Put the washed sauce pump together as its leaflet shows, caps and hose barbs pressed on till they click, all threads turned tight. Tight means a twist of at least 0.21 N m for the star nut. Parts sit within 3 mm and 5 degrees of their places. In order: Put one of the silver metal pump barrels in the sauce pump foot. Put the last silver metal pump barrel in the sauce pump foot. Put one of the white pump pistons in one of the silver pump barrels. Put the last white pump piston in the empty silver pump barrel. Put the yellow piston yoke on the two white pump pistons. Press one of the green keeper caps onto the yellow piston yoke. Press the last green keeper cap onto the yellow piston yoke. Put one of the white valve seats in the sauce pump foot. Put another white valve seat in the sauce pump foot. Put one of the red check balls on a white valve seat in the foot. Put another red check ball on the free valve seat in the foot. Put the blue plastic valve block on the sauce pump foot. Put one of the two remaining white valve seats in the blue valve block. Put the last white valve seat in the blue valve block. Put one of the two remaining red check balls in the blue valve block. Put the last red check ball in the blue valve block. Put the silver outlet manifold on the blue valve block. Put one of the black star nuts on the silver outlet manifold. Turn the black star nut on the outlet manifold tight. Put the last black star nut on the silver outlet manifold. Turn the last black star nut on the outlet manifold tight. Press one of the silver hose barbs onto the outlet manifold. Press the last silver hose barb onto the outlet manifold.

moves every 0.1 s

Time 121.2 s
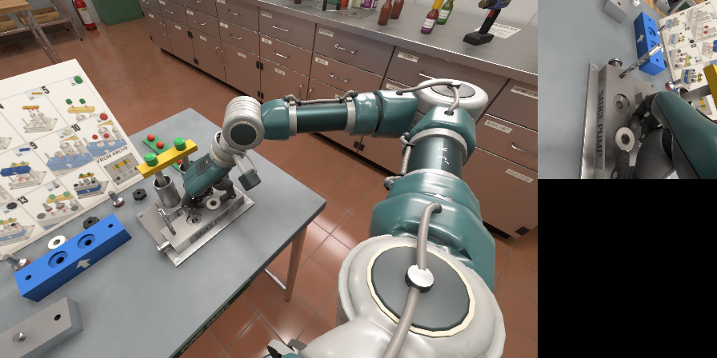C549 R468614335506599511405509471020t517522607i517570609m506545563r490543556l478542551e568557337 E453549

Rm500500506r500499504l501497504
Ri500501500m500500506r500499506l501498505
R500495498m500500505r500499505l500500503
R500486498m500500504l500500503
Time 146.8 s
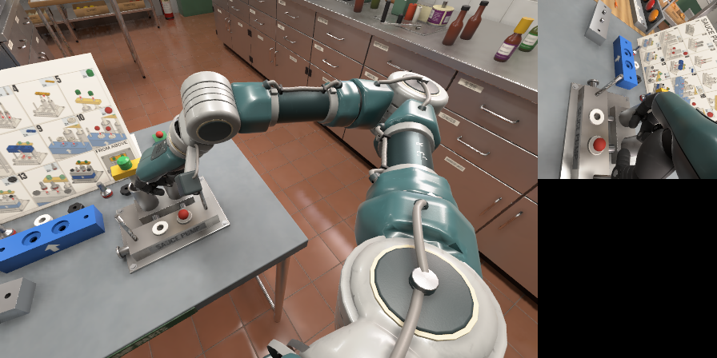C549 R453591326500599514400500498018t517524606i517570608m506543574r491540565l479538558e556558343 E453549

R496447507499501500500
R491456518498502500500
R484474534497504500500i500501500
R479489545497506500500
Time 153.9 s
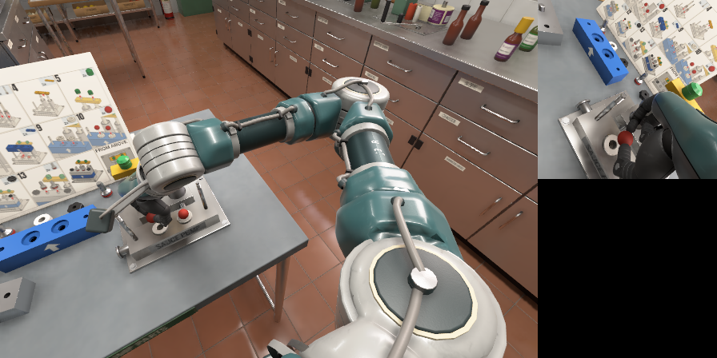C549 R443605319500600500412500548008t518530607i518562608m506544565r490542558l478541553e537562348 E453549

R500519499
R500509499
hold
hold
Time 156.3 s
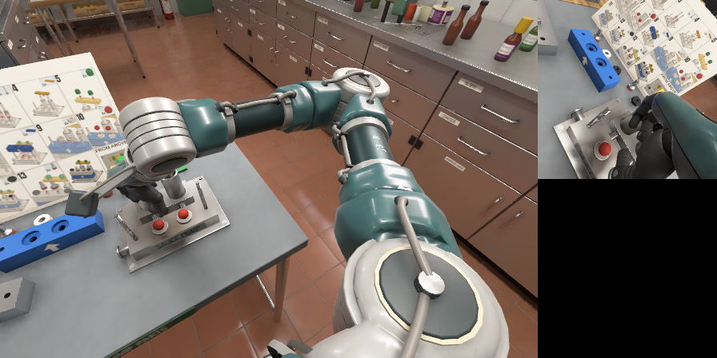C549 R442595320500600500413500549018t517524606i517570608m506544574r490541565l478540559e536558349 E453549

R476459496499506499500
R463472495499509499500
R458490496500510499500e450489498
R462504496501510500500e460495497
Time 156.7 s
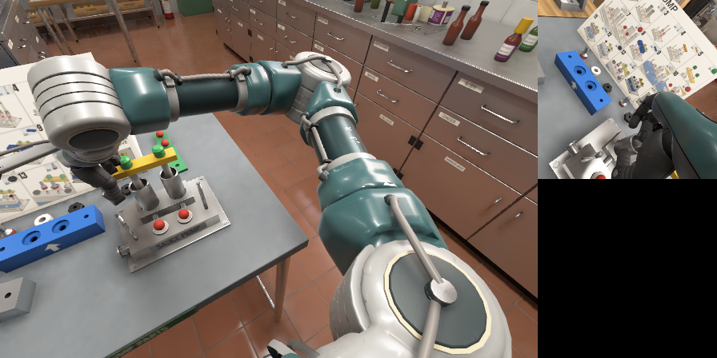C549 R428584319501600500419501559018t517524606i517570608m506544574r490540566l479539559e518552349 E453549

R472510497501507501500
R482508497500505501500
R491503498
R497501498500501500500
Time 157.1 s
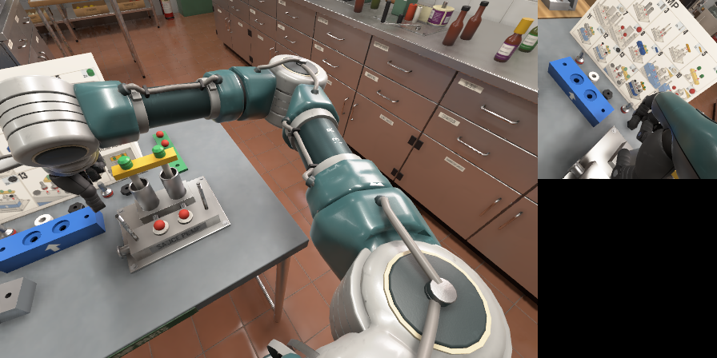C549 R421586318500600500423500564018t517524606i517570608m506544574r490540566l479539559e509553348 E453549

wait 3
Rt500499501i500501502m500500501
Rt501494509i499508511m499501512r500499505l500500501
Rt502482517i501521517m498512533r499501525l502496512
Rt499472516i502527514m498541547r498527550l499510538
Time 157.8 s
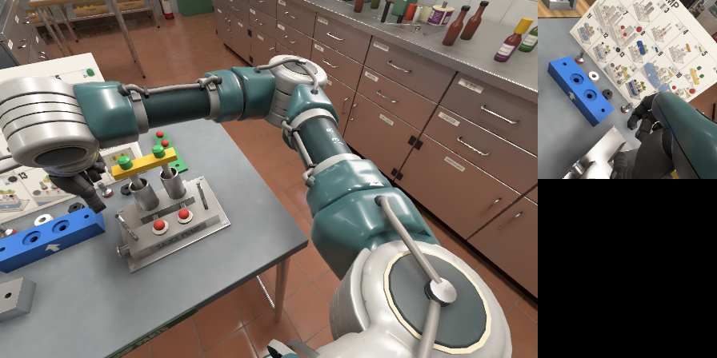C549 R421586318500600500423500564030t518517616i516580620m506545589r490538574l479537563e509553348 E453549

Rt500472507i504522505m499554537r497558549l494541547
Rt497481500i504510500m500544516r499559529l490563530
Ri503506498m500524501r500535507l494552506
Rm500513499r500515498l499525494
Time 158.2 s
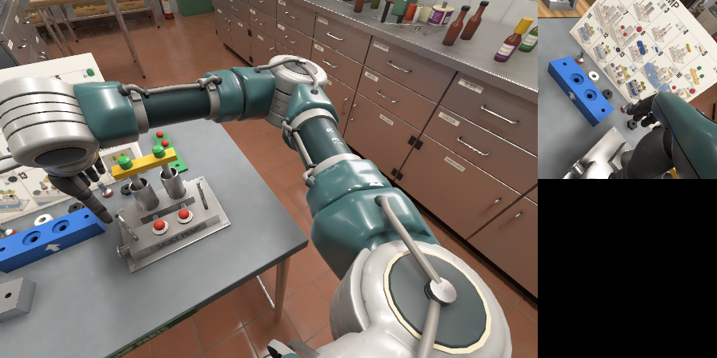C549 R421586318500600500423500564094t516489623i520600626m504597625r488595623l472587610e509553348 E453549

Rr500509498l501511495
hold
R496501499500501500500t500505501i500497500m500490500r500495500l500495502
R489505498500503500500t500511502i500491500m500487501r500488500l500493503
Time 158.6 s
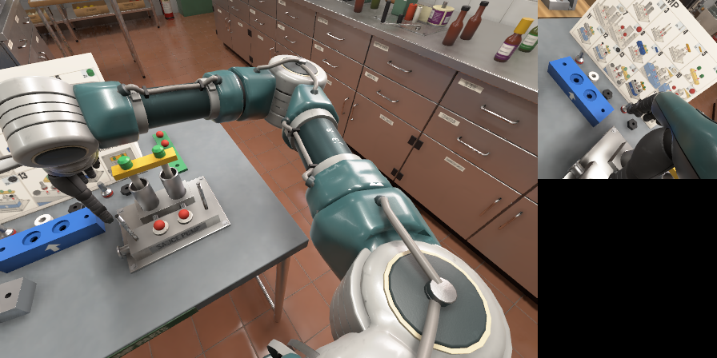C549 R421586318500600500423500564096t515488623i521602625m504606625r488606621l473602604e509553348 E453549

R479511497500505500500t500514501m500487500r500488500l500495502
R469516496500508500500t500511500i500495498m500495500r500496500l499498501
R461519496500510500500t500503500i500500499m500495500r500495500
R455521495500511500500t499500500m500499500
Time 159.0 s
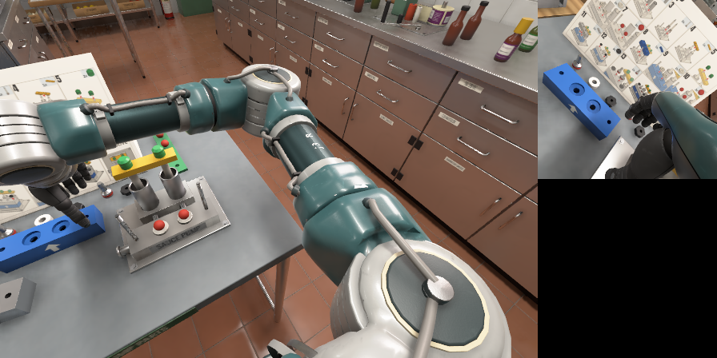C549 R411591318500600500429500570074t515503624i521592625m504592625r488594622l473591609e497555344 E453549

R455523495501512500500t500505500i500497500m500497500
R457522496501512500500t500502500i500497500m500499500
R462519496500510500500t500502500i500498500m500498500
R468516497500508500500t500499500i500499500m499500500e471503481
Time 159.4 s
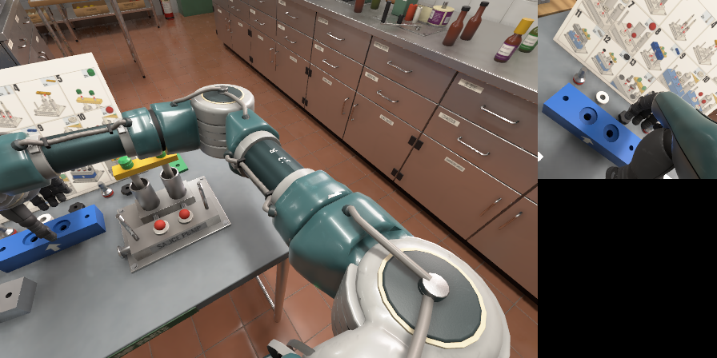C549 R392601317501600500442501582070t515505625i521590625m504589625r488590622l472591609e480559336 E453549

R476512497501506501500e479502485
R484508498501505501500
R491505498
R496502498m501500500
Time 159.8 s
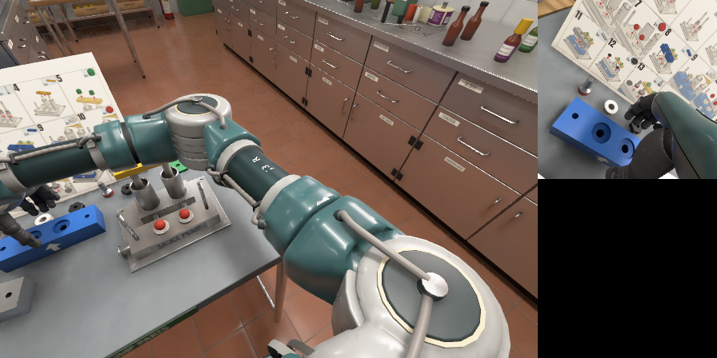C549 R384605316501600500448500585070t515504625i521589625m503589625r488590622l472591609e474560331 E453549

hold
R500499499
R500499499
R500500499t500502500i500498500m500498500r500499500l500499500
R499506502t500504500i500497500m500499500
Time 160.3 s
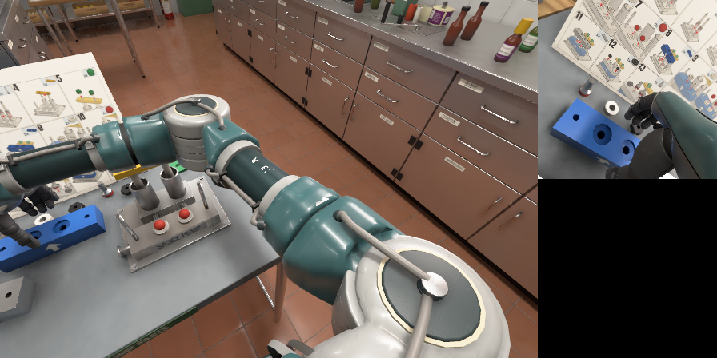C549 R384605316500600500448500585069t515504625i521589625m504589625r488589622l472591609e473560331 E453549

R499512504t500501500i500499500m500499500
R500518504
R500519501
R500517500l500499501
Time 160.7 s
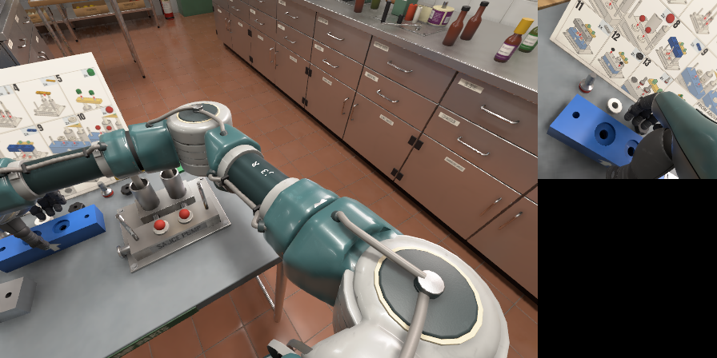C549 R384611318500600500448500585067t515506625i521588625m504588625r488589622l472590609e474564331 E453549

R500512499
R500507499l501500500
Rl500501500
hold
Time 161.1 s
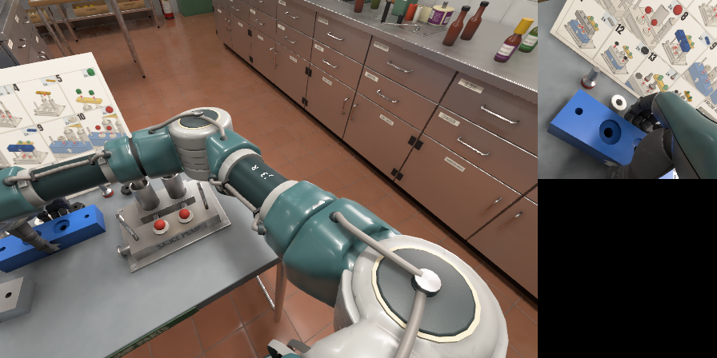C549 R384615318500600500448500585067t515506625i521588625m504588625r488589622l473590609e474566331 E453549

Rt500502500i500497500m500497500r500497500l500497500
Rt500507500i500491500m500492500r500492500l500491500
Rt500511500i500488500m500488500r500488500l500490500
Rt500511500i500488500m500488500r500488500l500493499
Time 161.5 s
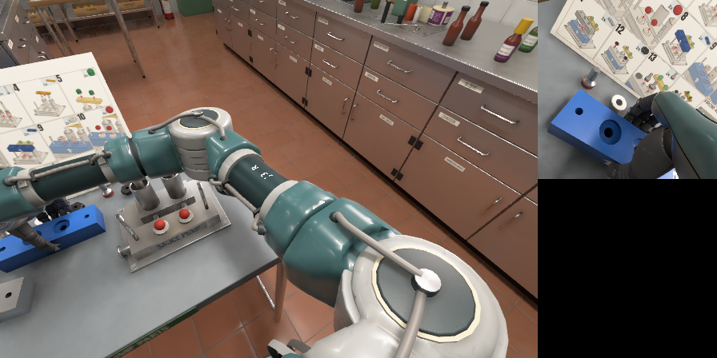C549 R384615318500600500448500585055t515511625i521580625m504581625r488581622l473581610e474566331 E453549

Rt500502500i500499500m500501500r500495500
Rt501517498i500494499m500500499
Rt502533493i500487497m500496498r500497499
Rt503540489i500481496m500492498r500495499
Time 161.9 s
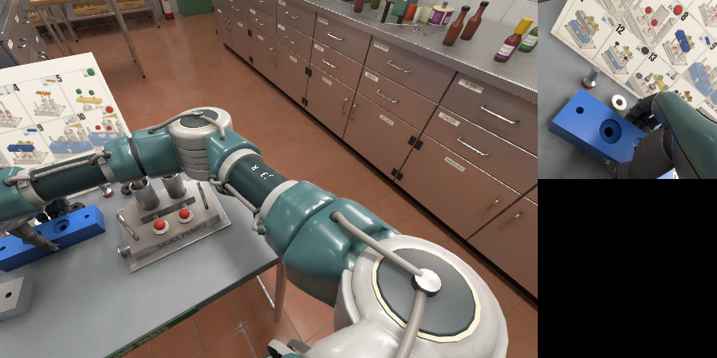C549 R384615318500600500448500585051t515513625i521579625m504579625r488579622l473579609e474566331 E453549

R500498499
R500490499t502540488i499475495m500487497l500496500
R500479498
R500464498e498481501
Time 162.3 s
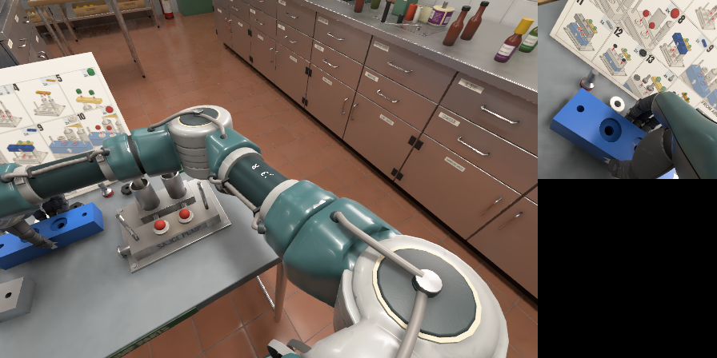C549 R384613318500600500448500585050t516514624i521579625m504579625r487579622l473577609e474564331 E453549

R501452498e498475501
R500445499e497470500
R501443498
R504442497
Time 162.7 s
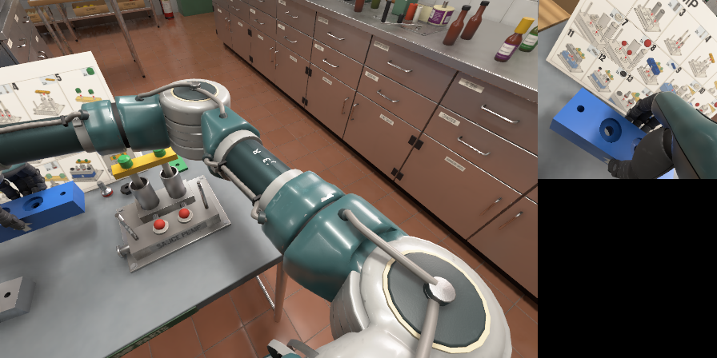C549 R384591318500600501448500585049t516514625i520579625m504579625r487578622l473576609e473552331 E453549

R509443496
R521449494500499500500
R533458491e518479511
R544474489e529474516
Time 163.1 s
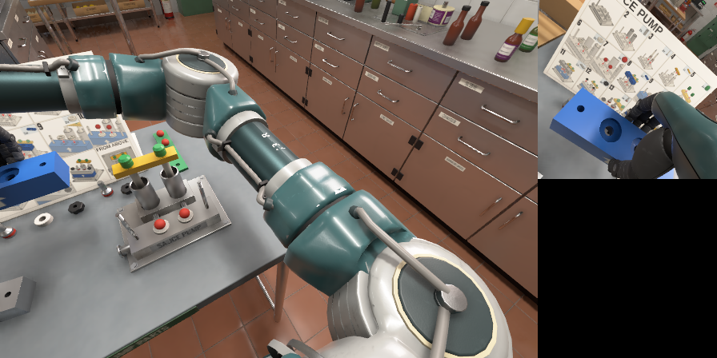C549 R392572316500600501448500585049t516514625i520579625m504579625r487578622l473576609e477543333 E453549

R551489487e537471518
R555501489t500540488r501494499e542475518
R555505493e543482517
R555507499e544493517
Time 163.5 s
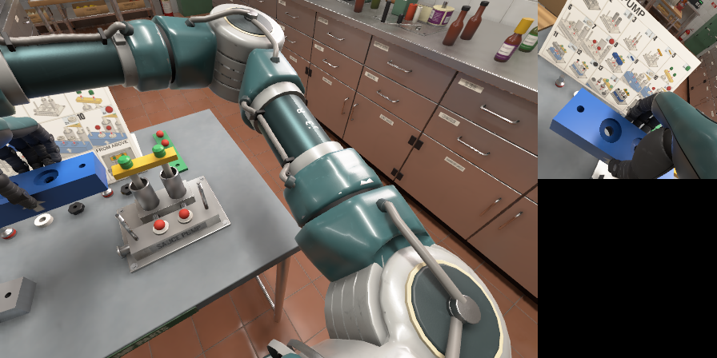C549 R410570313499600501448499585049t516514625i520579625m504579625r488578622l473576609e493534340 E453549

R555508504e546502517
R555508510e550508516
R553508515e554510514
R550507519501501499500e557512512
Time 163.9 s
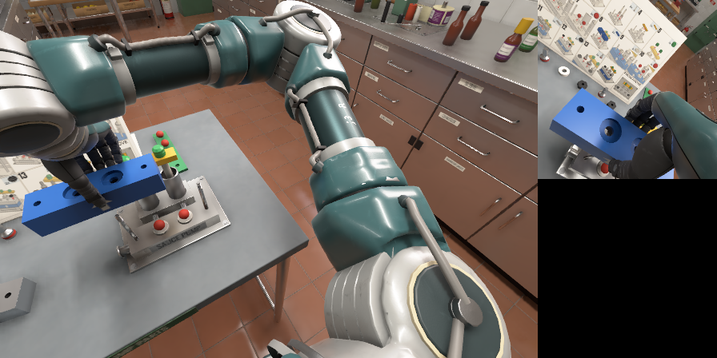C549 R434574316500600500448500585049t515514625i520579625m504579625r488578622l473576609e513536346 E453549

R546507520e557512508
R539507518e550511503
R532507514
R522507509
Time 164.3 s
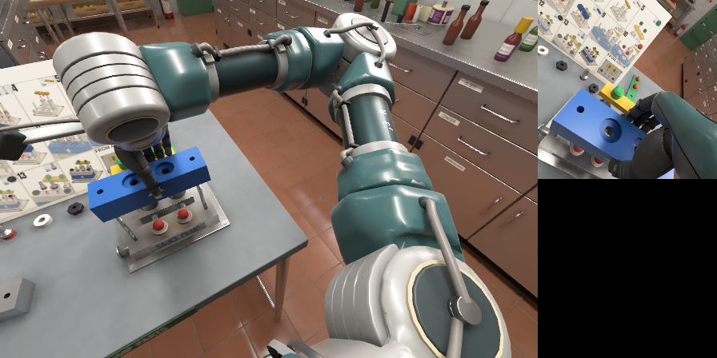C549 R450577324500600500448500586049t515514625i520579625m504579625r488578622l473576609e532540348 E453549

R513505505500500500500
R506502501
R502500499
Rt500539488i500476495m501488498
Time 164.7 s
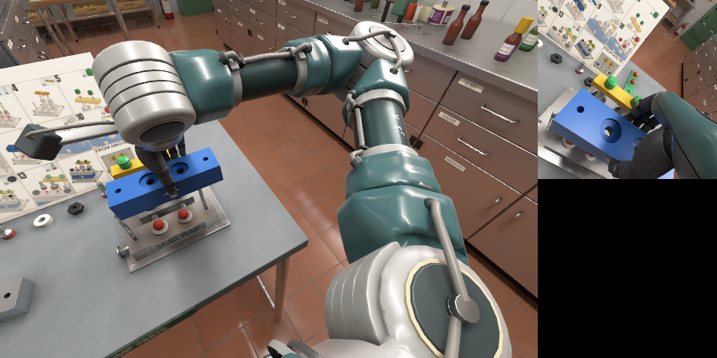C549 R454579326500600500448500586049t515514625i520579625m504579625r488578622l473576609e537542348 E453549

hold
hold
R499498498
R497499497500499500500
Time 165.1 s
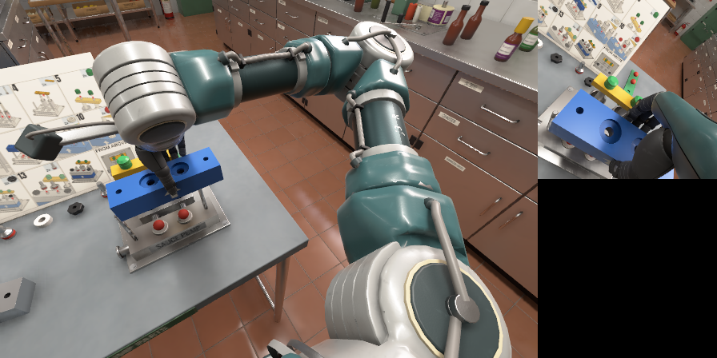C549 R454579326500600500448500586050t515513624i521578626m505578625r488578622l473576609e537542348 E453549

R495500497t500539489i500478495m500489497r500495499
R495501496
R495501496
R495500496500499501500t502538489
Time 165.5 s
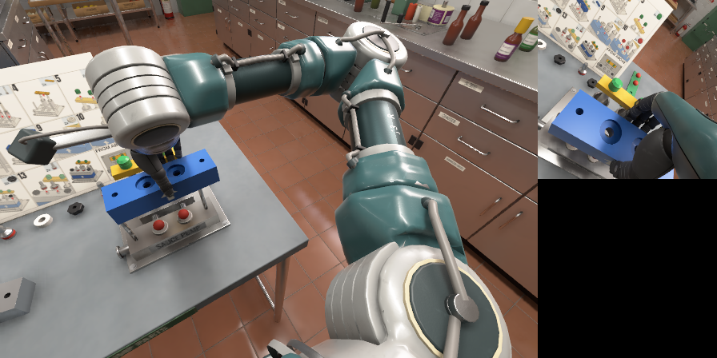C549 R452580325500600500447500585050t514513624i522578626m504579625r488579622l473576609e535542348 E453549

R495500496499499501500
R495500496
R495500496
R495500496500499500500t502537490i499479495
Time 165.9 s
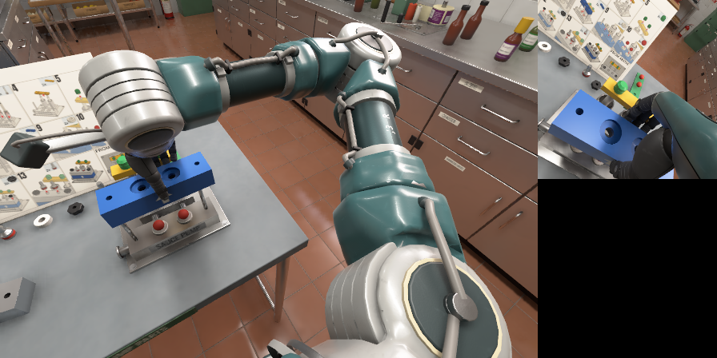C549 R450581324499600499447500585050t514513624i522578626m504579625r488579622l473576609e533542348 E453549

R495500496t503537490
R495500496500499501500
R496501497
R499501498
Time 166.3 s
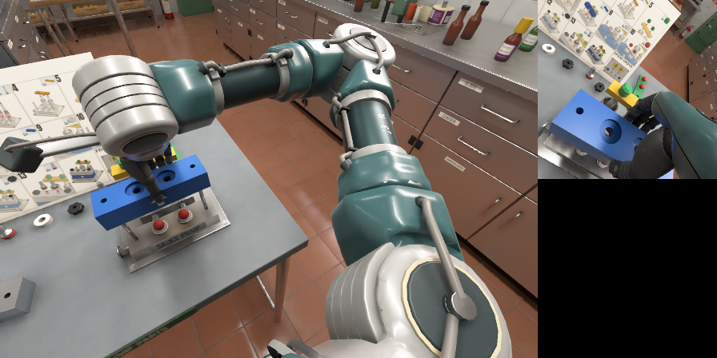C549 R448581323499600499446500584050t514513625i521578625m504578625r488579622l473575609e532543348 E453549

R500501498
R500501498
R500501498
R500501498
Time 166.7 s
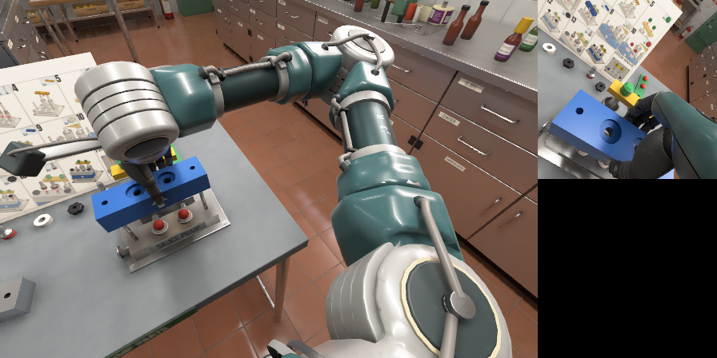C549 R448583323498600499446500584050t514513625i521578625m504578625r488579622l473575609e531543348 E453549

R501502499
R501502499500500501500t502538489i499478495
R502503498501500502500
R502502498501500503500
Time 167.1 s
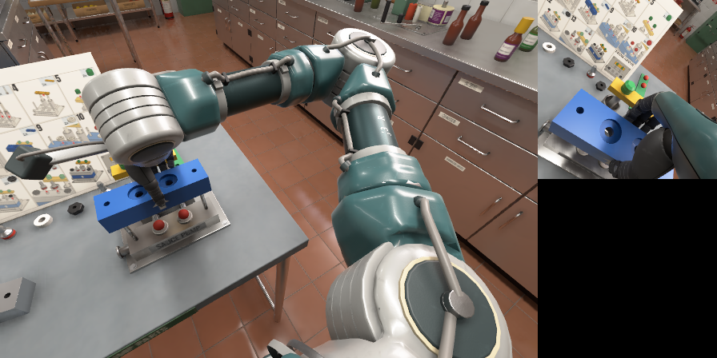C549 R448584323497600499446499584050t515513625i521578625m504578625r488578621l473575609e532544348 E453549

R502503498501500503500
R502502498501500503500l500498500
R502503498501500502500
R501503498
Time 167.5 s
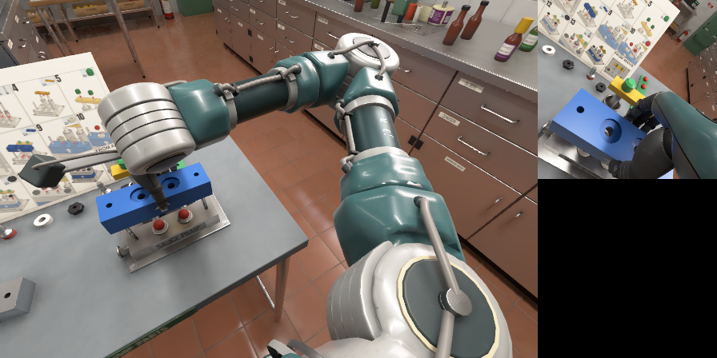C549 R449586323493600500446496584050t515513625i521578625m504578625r488578621l473574609e535546348 E453549

R501503499
R500503499
R500503499
R500503499
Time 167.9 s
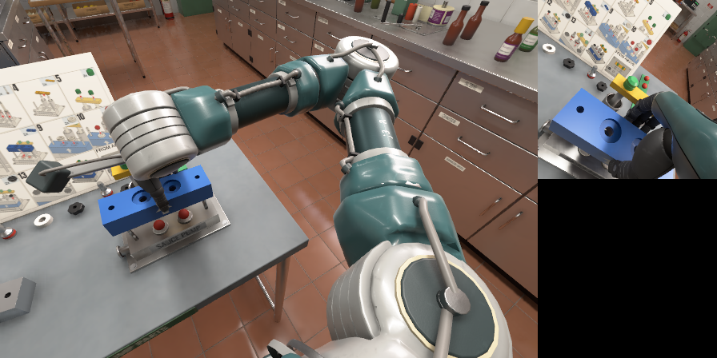C549 R449588323493600500446496584050t515513625i521578625m504578625r488578621l473574609e535547349 E453549

R499503499499500498500
R499503499499500497500
R498503499499500497500
R498503499500500497500
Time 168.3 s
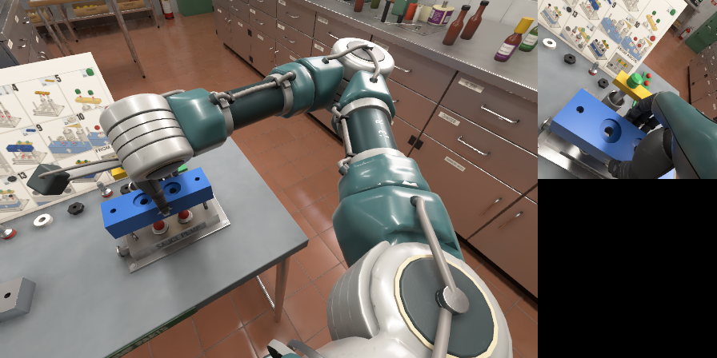C549 R448590323496600499445499584050t515513625i521578625m504578625r488578621l473574609e533547349 E453549

R498503499
R499504498500500499500e500499500
R500504498
R500504498
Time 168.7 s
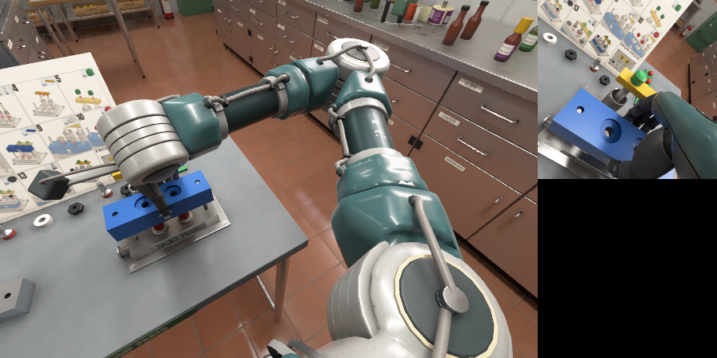C549 R448592323498600499446500584050t515513625i521578625m504578625r488578621l473574609e532547349 E453549

R500504498
R500504498
R500504499
R500504499
